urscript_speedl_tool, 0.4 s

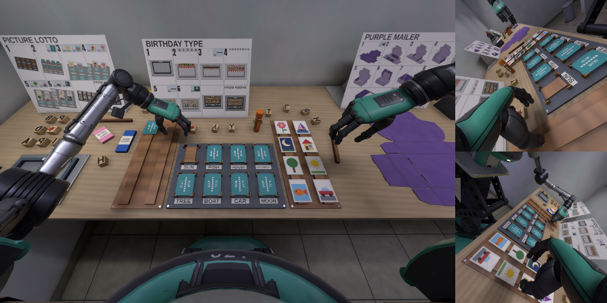R 334 324 270, 0 100 1, -100 0 0, 44, tips 15 17 124, 24 76 125, 6 77 125, -10 40 67, -21 39 59. L -200 435 395, 1 100 0, -100 1 0, 64, tips 15 -7 125, 24 -86 125, 7 -86 125, -10 -39 65, -21 -40 59. Base. Head 0 48. Camera 493, 0 82 57, 100 0 0

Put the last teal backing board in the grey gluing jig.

speedl(in_tool([0.000, 0.000, 0.000, 0.00, 0.00, 0.00]), a=5) # right
rq_move(137) # right
set_thumb([0.000, 0.000, 0.000]) # right
set_index([0.000, 0.000, 0.000]) # right
set_middle([0.000, 0.000, 0.000]) # right
set_ring([0.000, 0.000, 0.000]) # right
set_little([0.000, 0.000, 0.000]) # right
speedl(in_tool([-0.100, 0.194, 0.001, 0.00, 0.00, 0.00]), a=5) # left
rq_move(85) # left
set_thumb([0.000, 0.000, 0.000]) # left
set_index([0.000, 0.000, 0.000]) # left
set_middle([0.000, 0.000, 0.000]) # left
set_ring([0.000, -0.002, 0.001]) # left
set_little([0.000, 0.001, 0.003]) # left
set_base([0.000, 0.000, 0.000])
set_head([0.00, 0.00])
